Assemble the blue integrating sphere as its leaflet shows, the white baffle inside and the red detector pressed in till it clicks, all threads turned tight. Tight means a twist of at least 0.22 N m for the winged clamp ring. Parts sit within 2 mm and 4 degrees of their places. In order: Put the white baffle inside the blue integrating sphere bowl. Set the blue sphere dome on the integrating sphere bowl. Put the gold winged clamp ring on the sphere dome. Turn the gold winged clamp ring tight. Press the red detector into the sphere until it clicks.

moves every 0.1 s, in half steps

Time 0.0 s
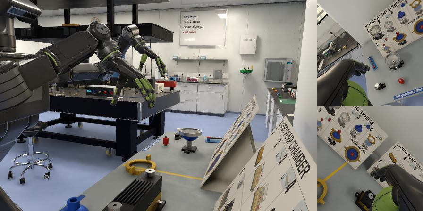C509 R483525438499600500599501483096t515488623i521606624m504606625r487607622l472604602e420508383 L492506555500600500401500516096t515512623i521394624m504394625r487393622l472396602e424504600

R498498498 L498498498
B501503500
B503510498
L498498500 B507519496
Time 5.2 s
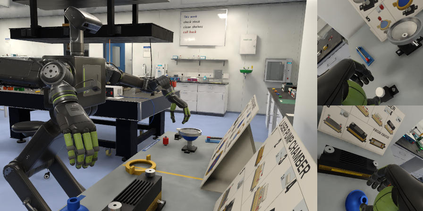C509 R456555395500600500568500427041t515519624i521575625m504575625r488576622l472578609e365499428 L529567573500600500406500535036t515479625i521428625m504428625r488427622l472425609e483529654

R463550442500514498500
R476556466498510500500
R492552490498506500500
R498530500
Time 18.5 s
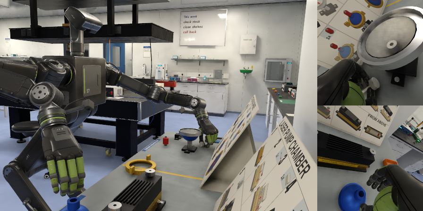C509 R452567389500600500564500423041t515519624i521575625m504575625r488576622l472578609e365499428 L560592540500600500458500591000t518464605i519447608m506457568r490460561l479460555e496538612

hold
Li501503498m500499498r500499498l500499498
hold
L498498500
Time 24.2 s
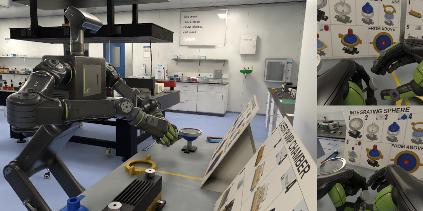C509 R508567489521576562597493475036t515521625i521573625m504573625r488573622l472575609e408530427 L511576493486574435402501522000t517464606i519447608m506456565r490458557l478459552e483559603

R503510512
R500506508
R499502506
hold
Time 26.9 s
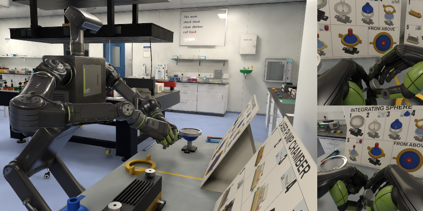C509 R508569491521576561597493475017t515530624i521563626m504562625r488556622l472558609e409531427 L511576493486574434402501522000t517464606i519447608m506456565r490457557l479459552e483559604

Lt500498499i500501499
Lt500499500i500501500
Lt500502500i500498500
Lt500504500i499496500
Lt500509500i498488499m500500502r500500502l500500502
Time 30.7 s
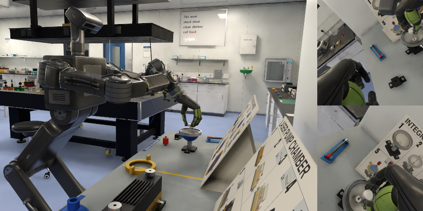C509 R539561528500600500598500482018t515528625i521562626m504562625r488556622l472558609e466518471 L520545586500600499404501527011t518472606i518435608m506457574r490460566l479461560e478522662

hold
Rt501505499i499497499m500499499
Rt501508498i499495499
Rt501509498m501498500
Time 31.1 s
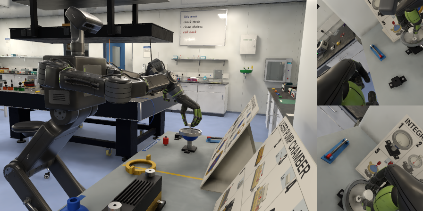C509 R539561528500600500598500482018t515529624i521562625m504562625r488556622l472558609e466518471 L520545586500600500404501527011t518472606i518435608m506457574r490460566l479461560e478522662

R497498495t501509498i500494499m500498500 L497498497
Rt501509498i500493498m500497499
Rt501508499
Rt501506499i500494498
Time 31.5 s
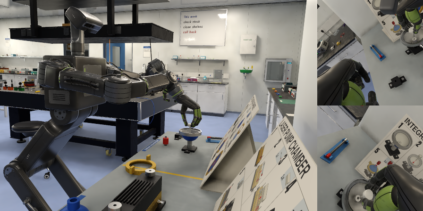C509 R538561527500600500598500482017t515530624i521562626m504562625r488556622l472558609e466518470 L520545585500600500404501527011t518472606i518435608m506457574r490460566l479461560e478522662

Rt501506499i499495499m500498500
Rt501504499i499497499m500499500
R500502498503500503500t501503499
R502506498506500507500t500502499i500497499
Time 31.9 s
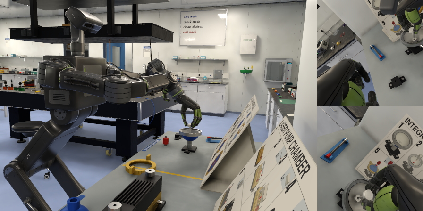C509 R539561527499600501598501482018t515529625i521562626m504562625r488556622l472558609e466518471 L520545585501600500404501527011t518472606i518435608m506457574r490460566l479461560e478522662

R500508498505500505500m500500499
R498506498
R498506498t500506499i500496499
R498506498t501509499i500495499m501498500
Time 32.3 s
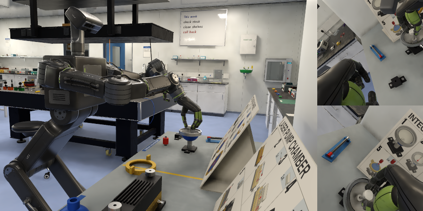C509 R539563527497600503598504482018t515528624i521562626m504562625r488556622l472558609e466519471 L520545585500600500404501527011t518472606i518435608m506457574r490460566l479461560e478522662

R498506498t501510498i500494498
R498504498t501508498
Rt501506498i499495498m500498499
Rt501504499i499496499
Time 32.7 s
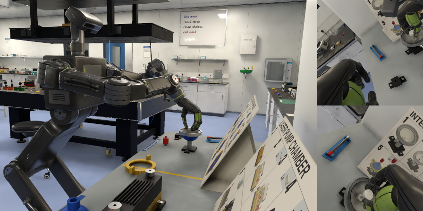C509 R539564527497600503598504482017t515529624i521562625m504562625r488556622l472558609e466520471 L520545585500600500404501527011t518472606i518435608m506457574r490460566l479461560e478522662

Rt501503499
Rt501505499
R498498498
R498502498t500506499
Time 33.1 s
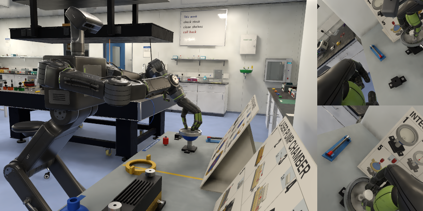C509 R539564527497600503598503482018t515529624i521562626m504562625r488556622l472558609e466520471 L520545585500600500404501527011t518472606i518435608m506457574r490460566l479461560e478522662

R498504498
R498506498
R498506498
R498506498t501505499m500499500
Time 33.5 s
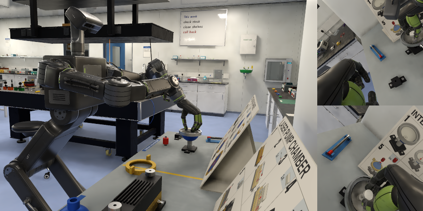C509 R539566527497600503598503482018t515529625i521562626m504562625r488556622l472558609e466520471 L520545585500600500404501527011t518472606i518435608m506457574r490460566l479461560e478522662

R498504498t500503499i500497499
Rt500501500i500499500m500499500
Rt500499500i500501500m500501500r500501500l500501500
Rt500497500i500503500m500504500r500504500l500504500
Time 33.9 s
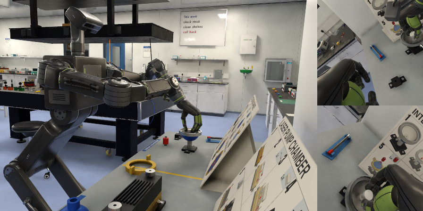C509 R539567527497600503598503482019t515528625i521563626m504562625r488556622l472558609e466521471 L520545585501600500404501527011t518472606i518435608m506457574r490460566l479461560e478522662

Rt500495500i500505500m500506500r500506500l500506500
Rt500495500i500507500m500506500r500510500l499512500
Rt500498500m500504500r500509500l500511500
Rr500508500
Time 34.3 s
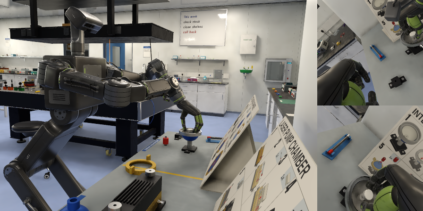C509 R539567527497600503598504482031t515523625i521570626m504569625r488566622l471570610e466521471 L520545585500600500404501527011t518472606i518435608m506457574r490460566l479461560e478522662

hold
Rl501500500
hold
Ri500499500
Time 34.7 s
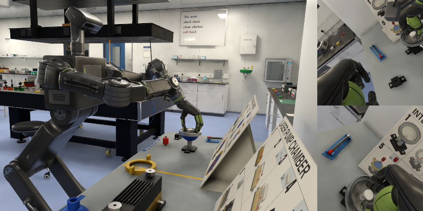C509 R539567527497600503598503482031t515523625i521570626m504570625r488571622l472572610e466521471 L520545585500600500404501527011t518472606i518435608m506457574r490460566l479461560e478522662

hold
hold
Lt500500502i499498503m500500501
Lt500506509i499491511m499499511r500500503l500501501
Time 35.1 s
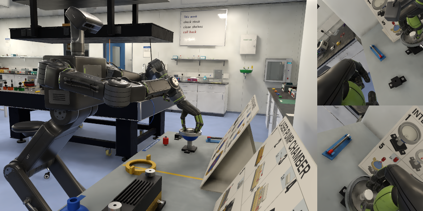C509 R539567527497600503598503482031t515523625i521570626m504570625r488571622l473572610e466521471 L520545585500600500404501527011t518472606i518435609m506457574r490460566l479461560e478522662

Lt501518517i499477517m498490532r499499525l502503513
Lt500530515i502467512m498462546r497475550l499491537
Lt499529508i504474504m498441536r497446549l493458546
Lt498521501i504488500m500450516r498438526l491438527
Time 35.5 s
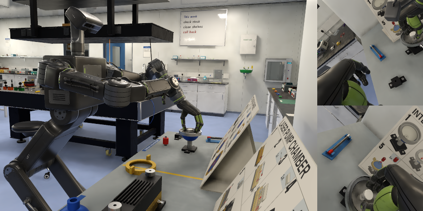C509 R539567527497600503598503482031t515523625i521570626m504570625r488571622l473572610e466521471 L520545585500600500404501527076t518501625i519400625m504420624r488435617l477450601e478522662

Lt497510499i503494499m500475502l495451504
Lt498505498i501497499m500492499l499475493
Lr500494499l501490495
R495482495t500495500i500506500m500506500r500505500l500505500 Lt499487501i500512501m500511500r500510499l501523504
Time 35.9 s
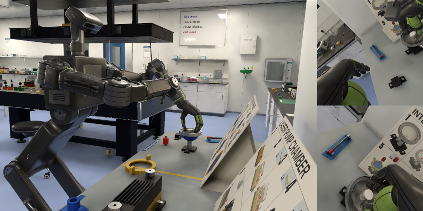C509 R539567527497600503598503482031t515523625i521570626m504570625r488571622l473572610e466521471 L520545585500600500404501527096t515512623i521396625m504394626r487395622l472398603e478522662

R488452484500502500500 Lt500483502m500511500r500511499l500508504
R476440462500506500500m500504500 Lt500485501i500511500m500511500r500510499l500505503
R459456433500510500500 Lt500489500i500509500m500511500r500512500l500508501
R448478413500512500500 Lt500489500i500510500m500512500r500513500l501515501
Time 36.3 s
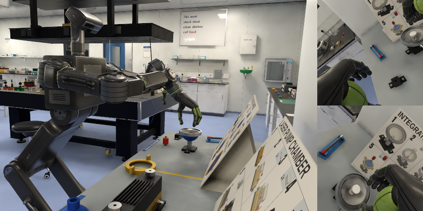C509 R534558520497600503597503478041t515519625i521575626m504575625r488576622l473577610e463516463 L520545586500600500404501527068t515493625i521411626m504409626r487409621l472413609e478522662

R445490407500512500500 Lt500488500i500510500m500512500r500513500
R443498408500512500500e446510428 Lt500490500i500510500m500512500r500512500l500509499
R443500408500512500500 Lt500491500i500511500m500513500r500512500l500509500
R443498408500512500500 Lt500491500i500513500m500513500r500512500l500505500
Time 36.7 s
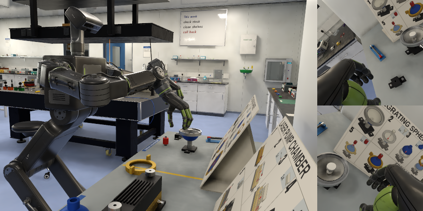C509 R522557500499600503595502469041t515519625i521575626m504575625r488576622l473577610e450517446 L520545585500600500404501527040t515480625i521425626m504426626r487427621l472429609e478522662

R443498408498514502500 Lt500499499i500503499m500502499r500505500
R443500408498514502500 Lt501487497i500508498m500504498r500504500l500502500
R446500409500512500500 L498498498t500496500i500504500m500503500l500502500
R446498409500512500500
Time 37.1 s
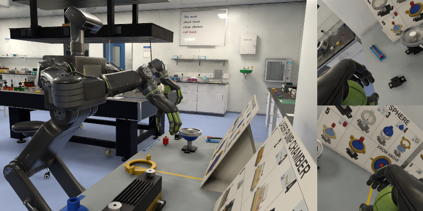C509 R510557480499600503591502460041t515519625i521575626m504575625r488576622l473577610e434517433 L520545585500600500404501527021t516470623i521434625m504433625r487434621l472432609e478522662

R443498408498512500500 Lt500497500i500502500m500501500
R444498410498512500500 Lt501484495i500509497m500505498
R444498410500514500500 Lt500501500i500499500m500501500
R446498409500514500500 Li500497501m500499501
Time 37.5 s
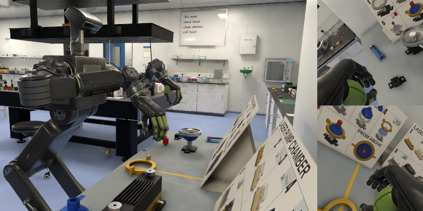C509 R498557460499600503587502451041t515519625i521575626m504575625r488576622l473577610e414515425 L520545585500600500404501527009t516462622i521440624m504437624r487434621l472432609e478522662

R446498409498512500500
R446498409498512500500
R444498410500512500500
R444498410500514500500
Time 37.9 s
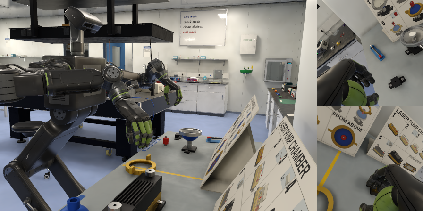C509 R486557440500600502582502443041t515519625i521575626m504575625r488576622l473577610e395511422 L520545585501600500404501527021t515471624i521435625m504435625r487434621l472432609e478522662

R444498410498514500500
R446498409498512500500
R446498409500512500500
R444498410500514500500
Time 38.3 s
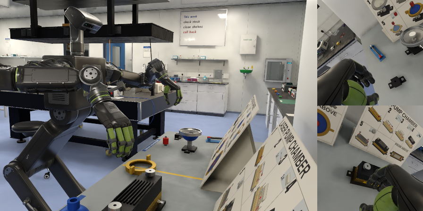C509 R474557420499600502576501435041t515519625i521575626m504575625r488576622l473577610e379507423 L520545585501600500404501527021t515471624i521435625m504435625r487434621l472432609e478522662

R444498412498514498500
R446496411498512498500
R446498411500512500500
R447508415500514500500e467496509
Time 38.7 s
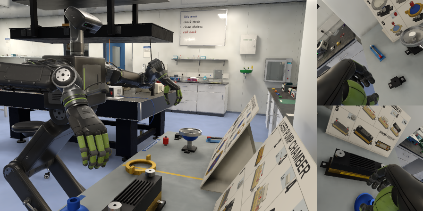C509 R462557401500600501570501428041t515519625i521575626m504575625r488576622l473577610e368503426 L520545585501600500404501527021t515471624i521435625m504435625r487434621l472432609e478522662

R453524424498512500500
R465538444498510498500
R482550471498508500500
R494542491
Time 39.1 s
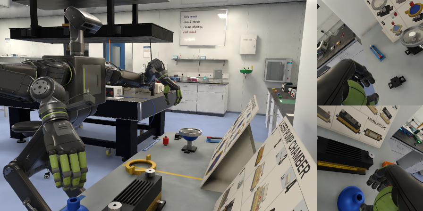C509 R454565388500600501564500423041t515519625i521575626m504575625r488576622l473577610e365503427 L520545585501600500404501527021t515471624i521435625m504435625r487434621l472432609e478522662

R500518502
hold
hold
hold
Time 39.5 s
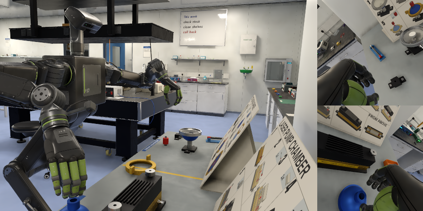C509 R454568388500600500564500423041t515519625i521575626m504575625r488576622l473577610e366503427 L520545585501600500404501527021t515471624i521435625m504435625r487434621l472432609e478522662

hold
hold
R501498504 L501500504
L501500506
R501498504
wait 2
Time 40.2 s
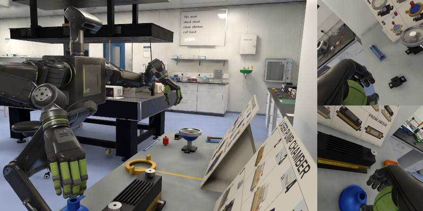C509 R454568389500600500564500423041t515519625i521575626m504575625r488576622l473577610e366503427 L520545585501600500404501527021t515471624i521435625m504435625r487434621l472432609e478522662

R500520502
R500542502
R498546500500502500500
R498536500
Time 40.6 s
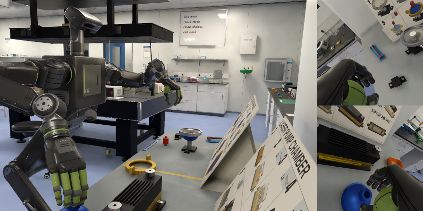C509 R454575389500600500563500423041t515519625i521575626m504575625r488576622l473577610e367504426 L520545585501600500404501527021t515471624i521435625m504435625r487434621l472432609e478522662

R498518502
hold
hold
Rt500508500i500493500m500494500r500494500l500495500
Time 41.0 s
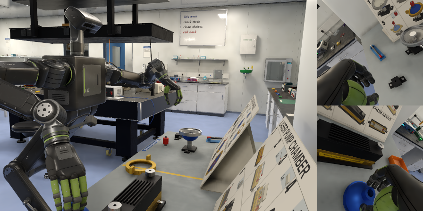C509 R454578389500600500563500422041t515519625i521575626m504575625r488576622l473577610e368504426 L520545585501600500404501527021t515471624i521435625m504435625r487434621l472432609e478522662

Rt500513500i500487500m500488500r500487500l500489500
Rt500509500i500491500m500491500r500491500l500493500
Rt501509498i500495498m500497499r500493499l500493500
Rt502517494i500492497m500498498
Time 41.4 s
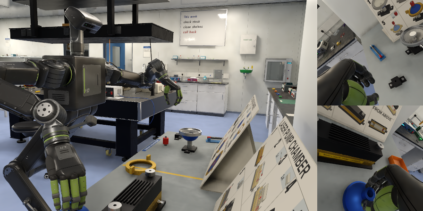C509 R454577389500600500563500422023t515528625i521566626m504566625r488564622l472568610e368504426 L520545585501600500404501527021t515471624i521435625m504435625r487434621l472432609e478522662

Rt502522492i499489496m500496498r500498500
Rt502524490i499485495m500494497
Rt503525490i499482494m501493497
Rt503526490i499481494m501491497r500499500l500499500
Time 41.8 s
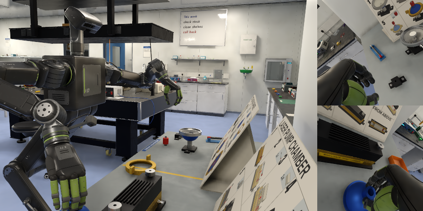C509 R454578389500600500563500422019t515532623i521567625m504566624r488563622l472565610e368504426 L520545585501600500404501527021t515471624i521435625m504435625r487434621l472432609e478522662

hold
Rt503525490
Rt503524491i499482495m500493498
R500490502t503522492i499483495
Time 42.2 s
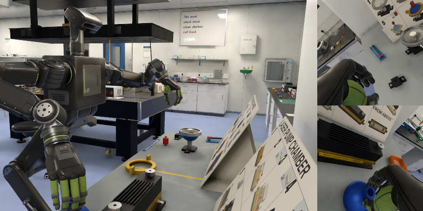C509 R454578389500600500563500422019t515532623i521567625m504566625r488562622l472564610e368504426 L520545585501600500404501527021t515471624i521435625m504435625r487434621l472432609e478522662

R500478502i500484495
R500462502t502520493
R498446502t502519494i499485496m501494498
R498436502t502518494
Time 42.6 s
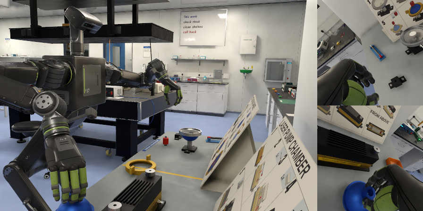C509 R454571388500600500563500422020t515531624i522567626m504566625r488562622l472564610e366503427 L520545585501600500404501527021t515471624i521435625m504435625r487434621l472432609e478522662

R498436502i499486496
R498458502t502517494i500487496m500495498
hold
Ri499487496
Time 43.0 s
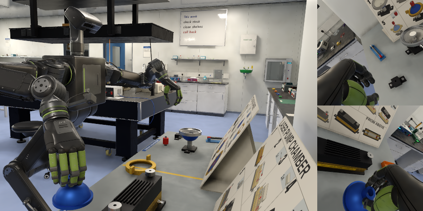C509 R454562389500600500563500422020t515531624i522567626m504566625r488562622l472564610e365503427 L520545585501600500404501527021t515471624i521435625m504435625r487434621l472432609e478522662

hold
R500490502
R503458505500496500500t502518494i499486496
R507424515500492498500
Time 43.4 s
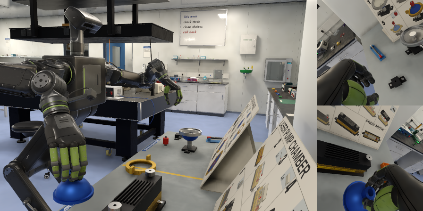C509 R455557389500600500564500424020t515531624i522567626m504566625r488562622l472564610e365503427 L520545585501600500404501527021t515471624i521435625m504435625r487434621l472432609e478522662

R521420542500488498500
R539438569500486500500
R553464587500486502500
R559486592498488500500
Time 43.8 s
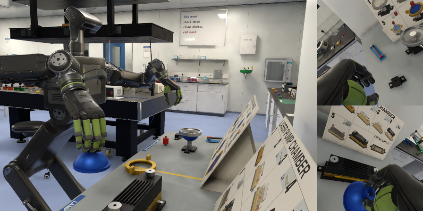C509 R464546404500600500572500430020t515531624i522567626m504566625r488562622l472564610e368503426 L520545585501600500404501527021t515471624i521435625m504435625r487434621l472432609e478522662

R561496595500486500500
R559498596500486500500
R558498596500486500500
R558496596500486500500
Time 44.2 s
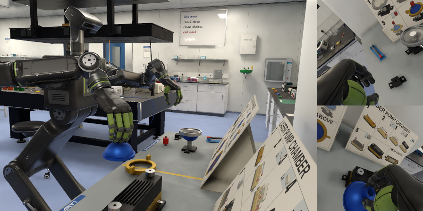C509 R477547424500600500578500438020t515531624i522567626m504566625r488562622l472564610e381507423 L521545585501600500404501527021t515471624i521435625m504435625r487434621l472432609e478522662

R559494596500486500500e582514492
R559496596500486500500e583510496
R558496596500486500500
R558496596500486500500
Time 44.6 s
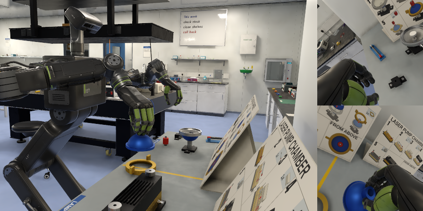C509 R491547444500600500584500446020t515531624i522567626m504566625r488562622l472564610e400511422 L521546585500600500404500527021t515471624i521435625m504435625r487434621l472432609e478522662

R558494596502486500500
R557496594500486500500
R557498594500486498500
R558496596500486498500
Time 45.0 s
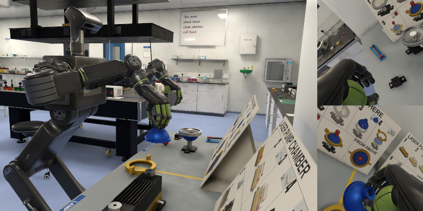C509 R504546464500600500590500456020t515531624i522567626m504566625r488562622l472564610e420513427 L521545585501600500404501527021t515471624i521435625m504435625r487434621l472432609e478522662

R558496596500486500500
R558496596500486500500
R557496594500486500500
R557496592500486498500
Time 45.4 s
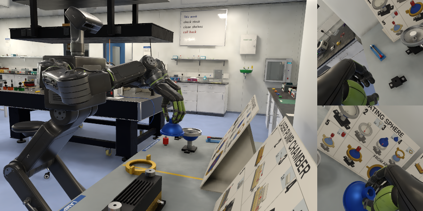C509 R518546485499600500594501465020t515531624i522567626m504566625r488562622l472564610e440514437 L521545586501600500404501527021t515471624i521435625m504435625r487434621l472432609e478522662

R557496594502486498500
R557496594502488498500
R557496592500488498500
R555496593500486498500
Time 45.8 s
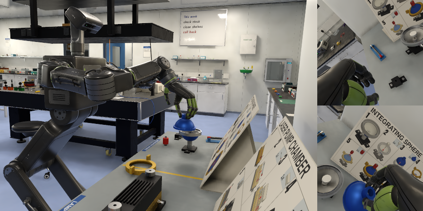C509 R531546505500600500597500475020t515531624i522567626m504566625r488562622l472564610e456513452 L521545586501600500404501527021t515471624i521435625m504435625r487434621l472432609e478522662

R551496585500486500500t503518494
R547498576502488500500
R535500558
R523502540
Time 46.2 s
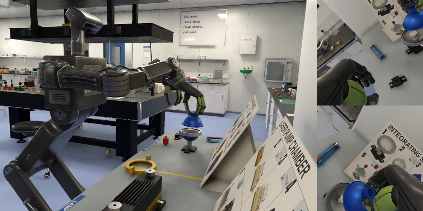C509 R541547521499600501598501481020t515531624i522567626m504566625r488562622l472564610e465511467 L521546586500600500404501527021t515471624i521435625m504435625r487434621l472432609e478522662

R510500518500500498500
R501498504
hold
hold
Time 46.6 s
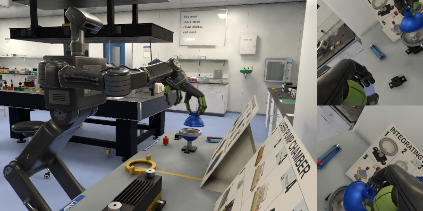C509 R542547522500600500598500481020t515531624i522567626m504566625r488562622l472564610e466511469 L521545586501600500404501527021t515471624i521435625m504435625r487434621l472432609e478522662

hold
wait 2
R497498497
hold
R497496497
